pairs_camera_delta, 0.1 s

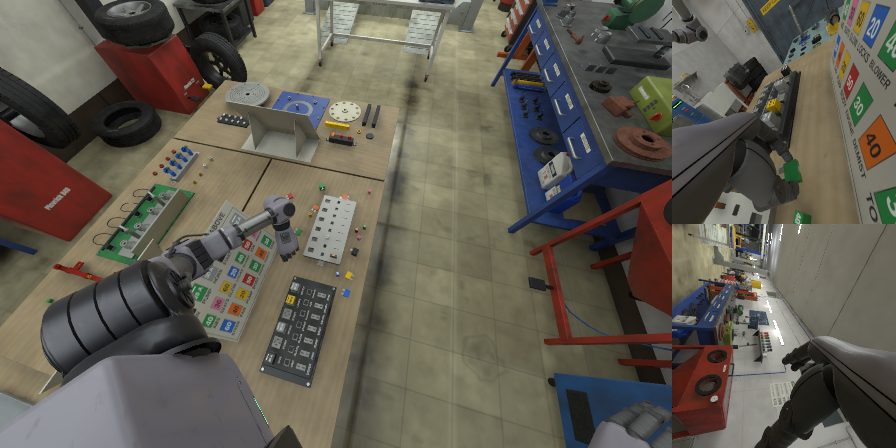R 507 361 364, 95 17 25, 19 -98 -4, 96, tips 15 -12 123, 26 105 124, 5 106 125, -16 106 122, -40 102 103. L -199 125 914, 0 51 86, -28 -83 49, 14, tips 14 -25 124, 22 -63 126, 5 -45 63, -12 -42 56, -28 -40 51. Base. Camera 1763, 0 -49 -87

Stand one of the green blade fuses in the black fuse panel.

R: position x=-1 y=+0 z=+1 rotation rx=+0.0 ry=-0.1 rz=+0.0 thumb thumb_x=+0 thumb_y=+0 thumb_z=+0 ring ring_x=+0 ring_y=+0 ring_z=+0 | L: position x=-2 y=+0 z=+0 rotation rx=+0.0 ry=-0.1 rz=+0.0 grip=-14 thumb thumb_x=+1 thumb_y=-11 thumb_z=-3 index index_x=-1 index_y=+10 index_z=-4 middle middle_x=+0 middle_y=+0 middle_z=+0 ring ring_x=+0 ring_y=+0 ring_z=+0 little little_x=+0 little_y=+0 little_z=+0 | base forward=+0 left=+0 turn_left=+0.0
